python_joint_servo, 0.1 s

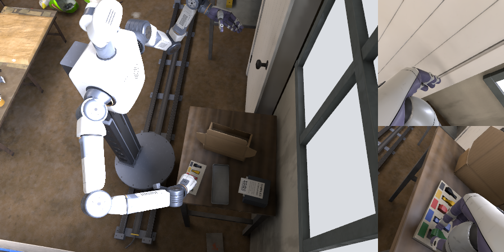R joints 52 63 -85 94 109 -41 -79, 450 -265 36, 8 0 -100, 5 100 0, 3, tips 15 34 124, 16 59 125, 7 45 62, -11 43 56, -22 42 51. L joints 8 35 47 130 66 -89 89, 458 406 450, 65 -73 -21, -66 -68 32, 96, tips 15 12 123, 21 -106 124, 4 -106 125, -13 -107 122, -28 -104 102. Torso joints 841. Base. Camera 637 -630 1435, -18 44 -88, 95 32 -3
right.servo_j([0.901, 1.100, -1.488, 1.648, 1.911, -0.723, -1.374])
right.gripper.move(0.003)
right.move_thumb(0.015, 0.034, 0.124)
right.move_index(0.016, 0.059, 0.125)
right.move_middle(0.007, 0.045, 0.062)
right.move_ring(-0.011, 0.043, 0.056)
right.move_little(-0.022, 0.042, 0.051)
left.servo_j([0.134, 0.608, 0.821, 2.277, 1.151, -1.549, 1.554])
left.gripper.move(0.096)
left.move_thumb(0.015, 0.012, 0.123)
left.move_index(0.021, -0.106, 0.124)
left.move_middle(0.004, -0.106, 0.125)
left.move_ring(-0.013, -0.107, 0.122)
left.move_little(-0.028, -0.104, 0.102)
torso.move(0.841)
base.move(0.000, 0.000, 0.000)

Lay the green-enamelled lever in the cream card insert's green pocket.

right.servo_j([0.898, 1.096, -1.489, 1.644, 1.909, -0.719, -1.374])
right.gripper.move(0.000)
right.move_thumb(0.016, 0.045, 0.121)
right.move_index(0.018, 0.047, 0.122)
right.move_ring(-0.011, 0.044, 0.056)
